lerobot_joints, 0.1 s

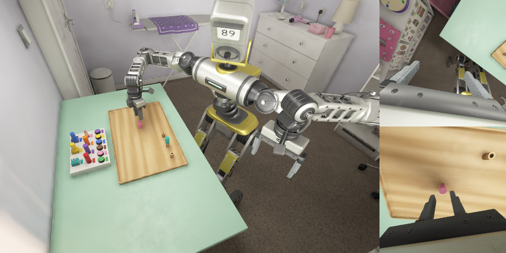R joints 49 79 -53 127 -98 92 51, 328 -317 90, 0 0 -100, 9 100 0, 35. L joints 20 110 6 120 120 -102 31, 282 372 297, 0 0 -100, 0 -100 0, 110. Torso joints 338. Base. Camera 742 462 781, -54 -51 -67, -71 70 3
{"right_j1.pos": 49.4, "right_j2.pos": 78.6, "right_j3.pos": -53.3, "right_j4.pos": 127.3, "right_j5.pos": -97.9, "right_j6.pos": 91.8, "right_j7.pos": 51.3, "right_grip.pos": 32, "left_j1.pos": 20.1, "left_j2.pos": 110.0, "left_j3.pos": 5.5, "left_j4.pos": 120.4, "left_j5.pos": 120.3, "left_j6.pos": -101.9, "left_j7.pos": 31.0, "left_grip.pos": 100, "t1.pos": 338.4, "forward.pos": 0.0, "left.pos": 0.0, "turn_left.pos": 0.0}

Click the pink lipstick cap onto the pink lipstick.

{"right_j1.pos": 48.1, "right_j2.pos": 78.4, "right_j3.pos": -54.1, "right_j4.pos": 127.0, "right_j5.pos": -99.3, "right_j6.pos": 90.3, "right_j7.pos": 51.1, "right_grip.pos": 32, "left_j1.pos": 20.1, "left_j2.pos": 110.0, "left_j3.pos": 5.5, "left_j4.pos": 120.4, "left_j5.pos": 120.3, "left_j6.pos": -101.9, "left_j7.pos": 31.0, "left_grip.pos": 100, "t1.pos": 338.4, "forward.pos": 0.0, "left.pos": 0.0, "turn_left.pos": 0.0}
